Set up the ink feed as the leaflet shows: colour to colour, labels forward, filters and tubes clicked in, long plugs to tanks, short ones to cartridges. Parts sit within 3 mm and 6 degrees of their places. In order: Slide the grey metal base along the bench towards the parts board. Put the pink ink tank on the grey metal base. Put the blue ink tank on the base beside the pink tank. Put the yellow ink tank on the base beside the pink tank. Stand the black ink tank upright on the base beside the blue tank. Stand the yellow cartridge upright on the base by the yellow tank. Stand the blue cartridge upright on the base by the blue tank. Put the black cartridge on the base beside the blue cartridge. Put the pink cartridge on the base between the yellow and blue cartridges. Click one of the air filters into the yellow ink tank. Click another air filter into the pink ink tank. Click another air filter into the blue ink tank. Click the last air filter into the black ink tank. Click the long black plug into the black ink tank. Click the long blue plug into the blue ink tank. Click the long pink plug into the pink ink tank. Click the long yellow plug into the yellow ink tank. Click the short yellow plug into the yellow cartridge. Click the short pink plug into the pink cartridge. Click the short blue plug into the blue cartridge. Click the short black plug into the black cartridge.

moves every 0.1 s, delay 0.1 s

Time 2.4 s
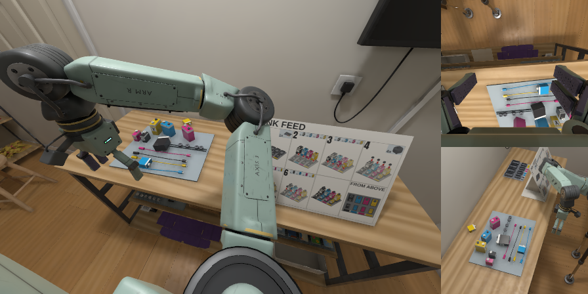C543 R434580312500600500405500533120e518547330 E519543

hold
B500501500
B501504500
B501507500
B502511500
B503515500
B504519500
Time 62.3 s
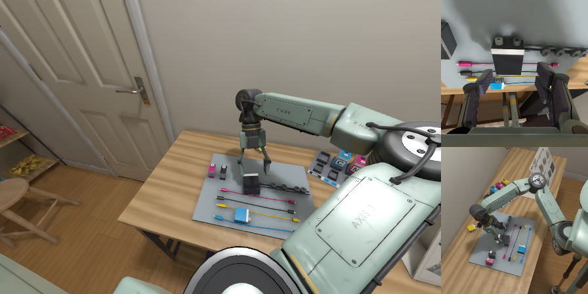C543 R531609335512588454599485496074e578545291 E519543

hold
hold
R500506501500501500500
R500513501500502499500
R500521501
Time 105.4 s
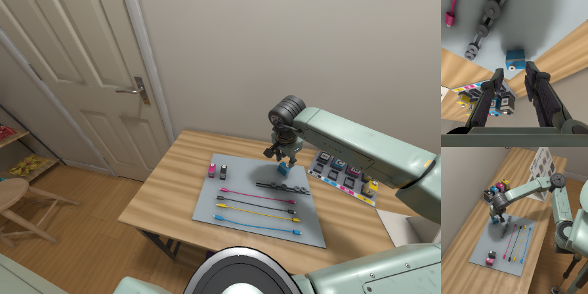C543 R566607347529595514456500590038e593555260 E519543

R503500501494510515500
R503501502495511515500
R503501503496513514500
R504501503496514512500
R506501504498516507500
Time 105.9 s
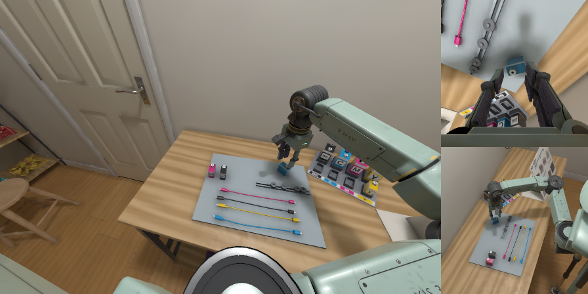C543 R567607348504600501475500597038e594560263 E519543

R508501505500519503500
R505500504500530501500
R502500501500542500500
R500500500500548499500
R500500500500548499500
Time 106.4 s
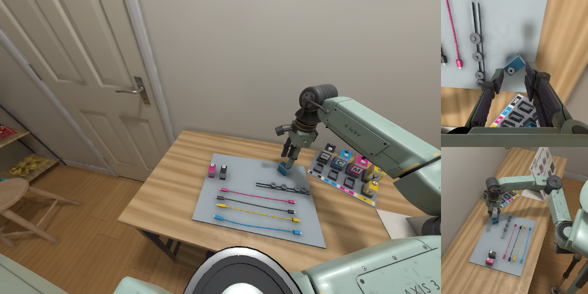C543 R570608349500600500529500596038e593557263 E519543

R500499500500549500500
R501501500500546500500
R500504500500528500500
R500508500500511500500
hold
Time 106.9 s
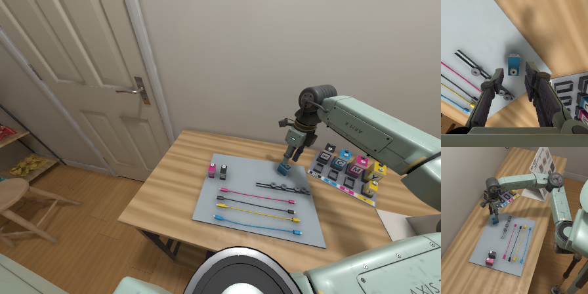C543 R569609349500600499583500555038e592554262 E519543

R500502500
hold
hold
R499506500
R499512499
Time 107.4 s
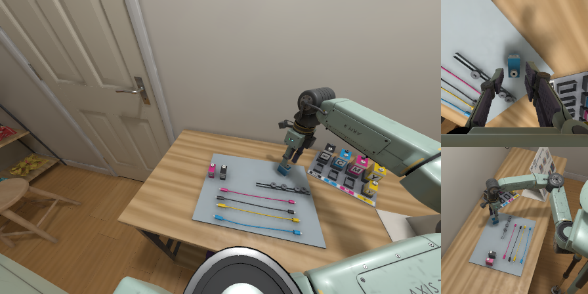C543 R569611349500600500584500555038e593554262 E519543

R499520499
R500524500
R500519500
R500510500
R500503500501500500500
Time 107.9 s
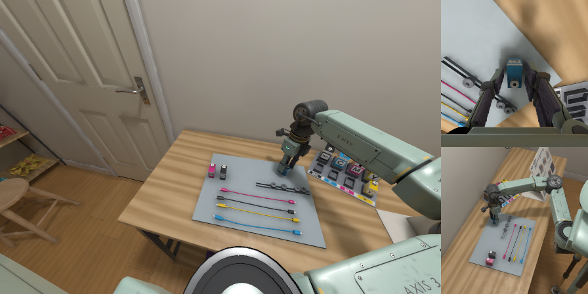C543 R569620349500600500584500555038e594558262 E519543

hold
hold
R500500500500500500477
hold
hold
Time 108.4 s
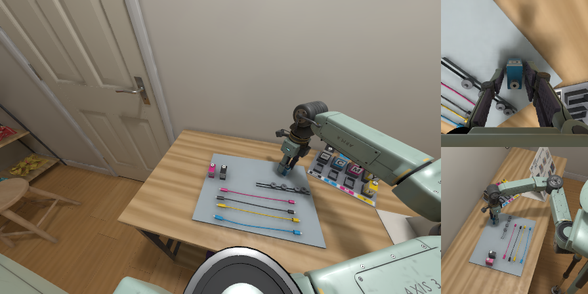C543 R569620349500600500584500555035e594558262 E519543

hold
hold
hold
hold
hold
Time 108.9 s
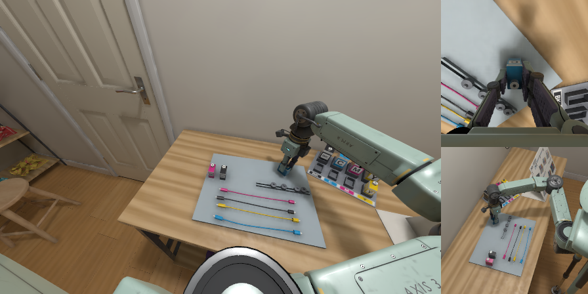C543 R569620349500600500584500555023e594558262 E519543

hold
hold
R502486500500498500500
R505473499500495500500
R510472499500490500500
R515482499500485500500
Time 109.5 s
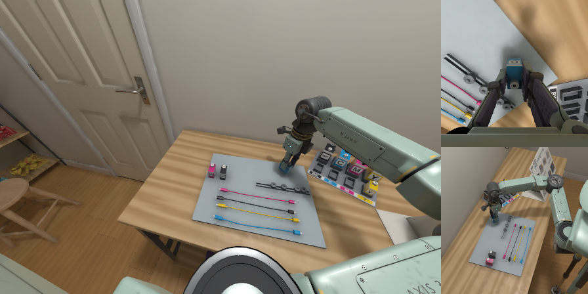C543 R571613349500600501581499559023e593555261 E519543

R518491499499481500500
R520496498500481500500
R520499498500481500500
R520499498500481500500
R519499499500480500500
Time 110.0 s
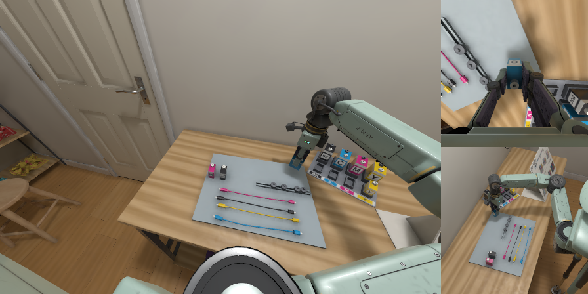C543 R580609348500600500557500582023e594558259 E519543

R519499499500480499500
R519500498500481499500
R518500498500481500500
R519500498500480500500
R520500499500480499500
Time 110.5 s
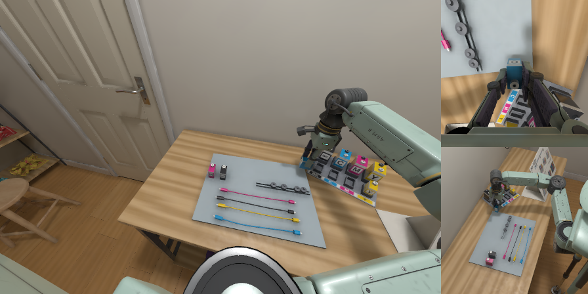C543 R590609347499600500525500597023e595561258 E519543

R520501499500481499500
R519501498500481500500
R519501498500481500500
R519501498500481500500
R519502498500481499500
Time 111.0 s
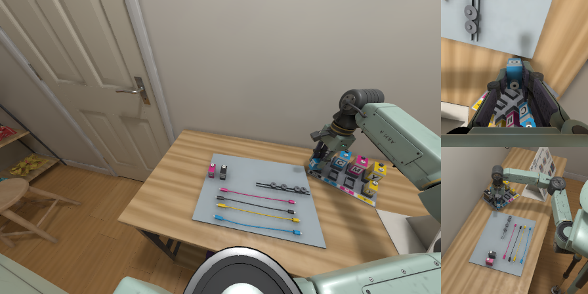C543 R600609346500600500489500599023e595563257 E519543

R519502498500481499500
R519502498500480500500
R519502499500481500500
R519503499500481499500
R519503499500480499500
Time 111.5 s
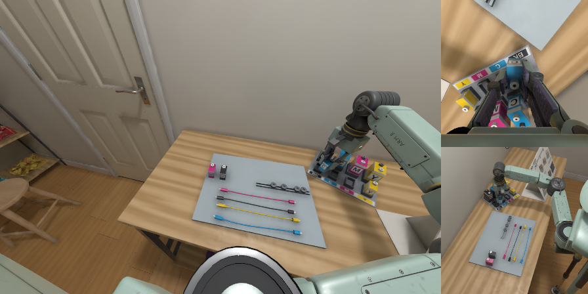C543 R610610346500600500456500590023e596565258 E519543

R519504498500480500500
R519505498500481500500
R518509499500482500500
R515511499500484499500
R509509499500490499500
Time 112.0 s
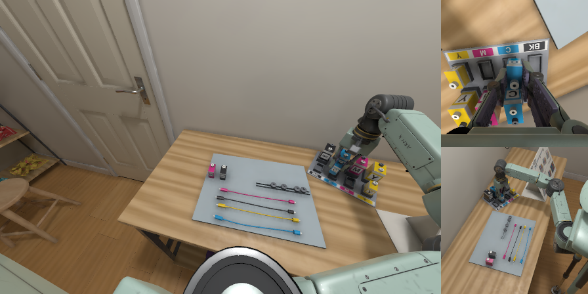C543 R620614345499600500428500569023e596568259 E519543

hold
R500500500
hold
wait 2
R500502500
R501505501
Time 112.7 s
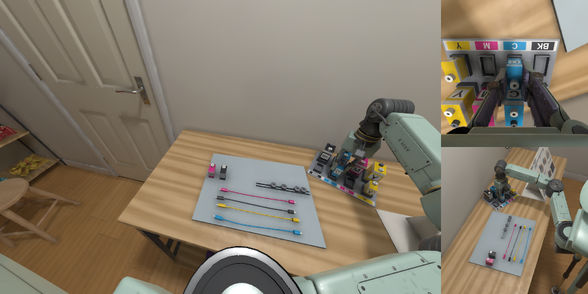C543 R622615345500600500424500565023e596568259 E519543

R501508501
R500510501
R500509500
R500507500
R500505500
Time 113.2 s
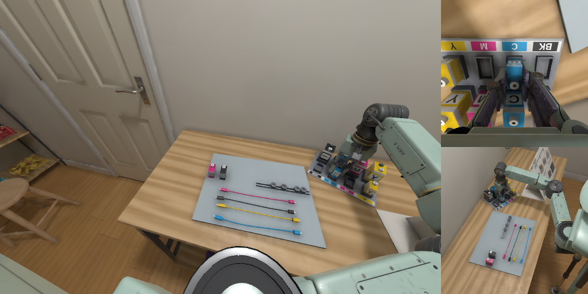C543 R622620345500600500424500565023e596570259 E519543

R500504500
hold
hold
R500501500500500500510
R500501500500500500509
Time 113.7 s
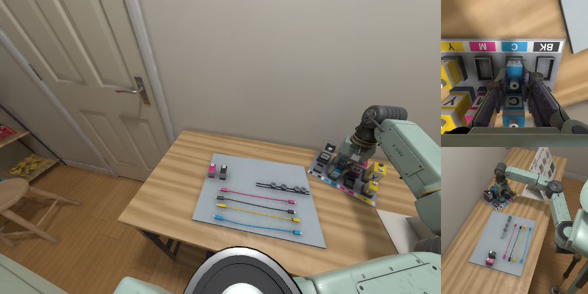C543 R622621345500600500424500565025e597571259 E519543

hold
hold
R500497500
R500491500
R500484500
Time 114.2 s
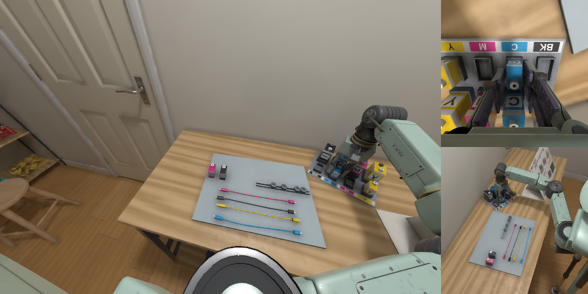C543 R622619345500600500424500565032e596570259 E519543

R500480500
R500480500
R500485500
R500491500
hold
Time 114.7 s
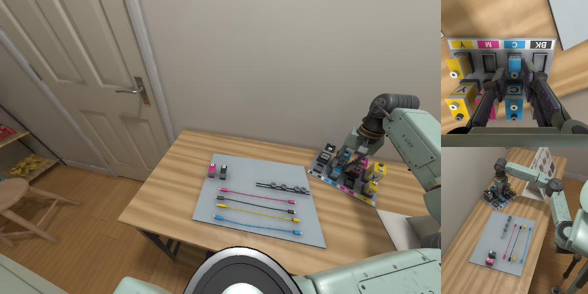C543 R622611345500600500424500565032e596566260 E519543

R500499500
hold
hold
R486494500500498500500
R471489500500497500500
R456488500500495500500
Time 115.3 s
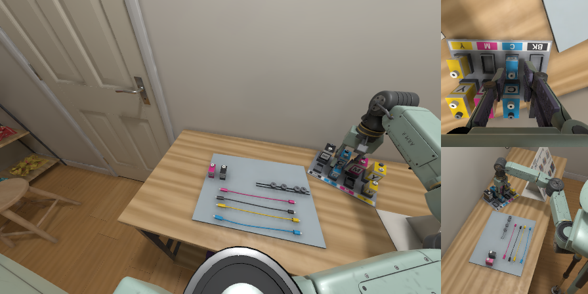C543 R616609345501600500423500564032e596564258 E519543

R448492499500493501500
R444494499500493501500e498487493
R443495499500493501500e497484496
R443496499500493501500
R442497500500493501500
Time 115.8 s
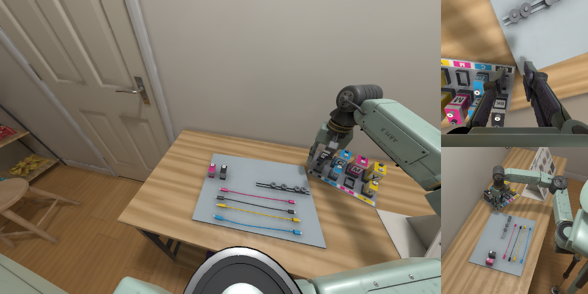C543 R588605345501600501416500554032e595559255 E519543

R443498500499493501500
R442498500499492501500
R442498500500492501500
R441499500500493501500
R444500500500493501500
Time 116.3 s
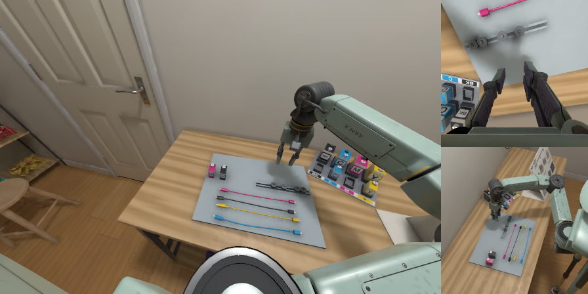C543 R557604344501600500409500542032e593556262 E519543

R443501500500493501500
R443502500500493501500
R443503500500493500500
R443504500500492500500
R445504500500493501500e486501536
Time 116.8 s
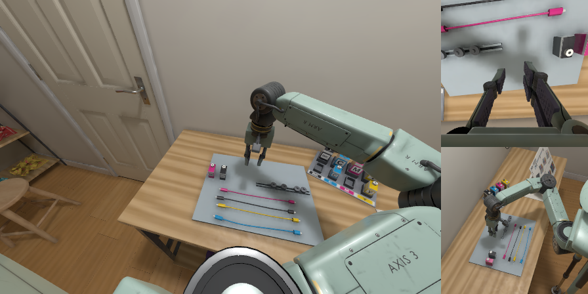C543 R527605344501600500404501530032e588553278 E519543

R449505499499494501500
R455506500500494501500
R465508500500495501500
R475509500500497501500
R487506500
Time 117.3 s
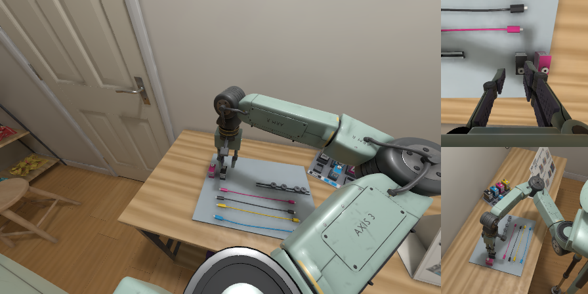C543 R506609344500600500402500521032e580554293 E519543

R495502500500499500500
hold
hold
R500506500
R500512500500499501500
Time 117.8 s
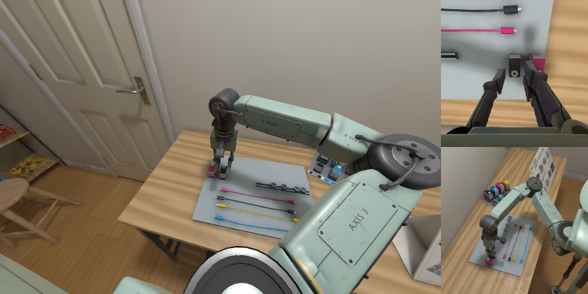C543 R505610344500600500402500520032e580554294 E519543

R500520500
R500524500
R500519500
R500510500
hold
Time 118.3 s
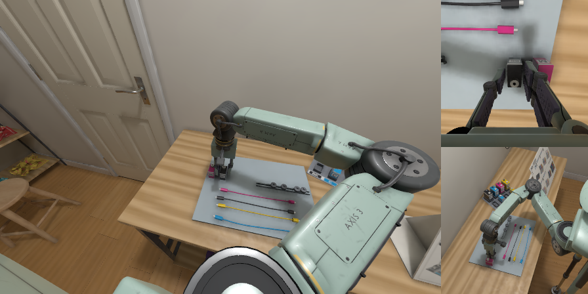C543 R505620344500600500402500519032e581559295 E519543

hold
hold
R500500500500500500483
hold
hold
hold
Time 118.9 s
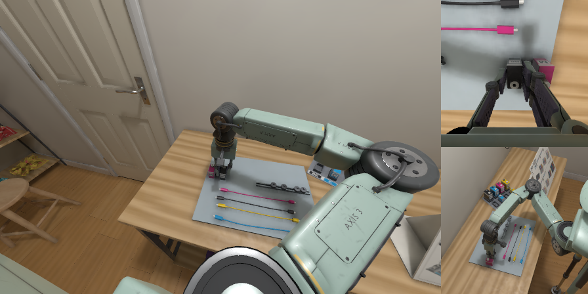C543 R505620344500600500402500519024e581559295 E519543

hold
hold
hold
hold
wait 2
R502486500
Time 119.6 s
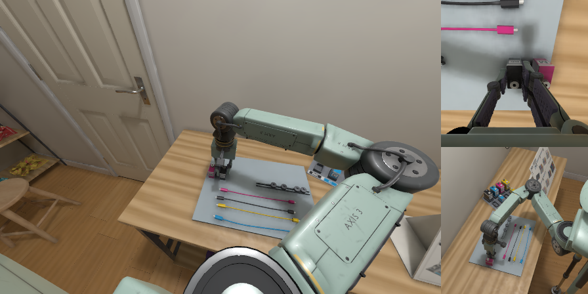C543 R505620344500600500402500519023e581559295 E519543

R507473501500501500500
R517472502500503500500
R529480503500504500500
R543489504500506500500
R553494504500508499500
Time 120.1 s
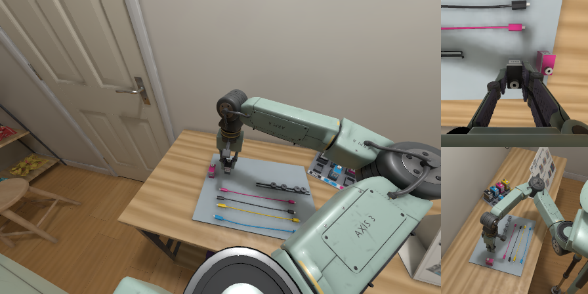C543 R514609345499600500403499523023e585556286 E519543

R557496505500508499500
R557497506500508499500
R556498506500508500500
R556499505500508500500
R558500505500508499500
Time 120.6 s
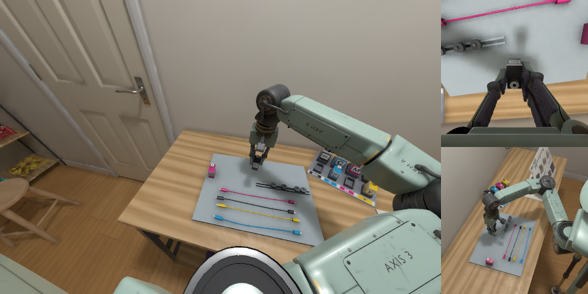C543 R543607348499600500407499537023e592559271 E519543

R558501506500508499500
R556502506500508499500
R558503505500508499500
R556503505500508499500
R557504506500508499500
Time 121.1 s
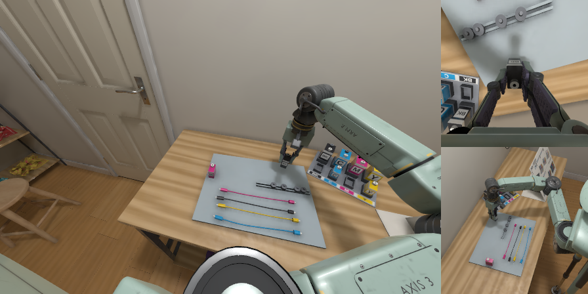C543 R574608351499600500414500550023e594562263 E519543

R557506506501508499500
R556507506501508499500
R552507505500508499500
R545508505500506499500
R534510504501504499500
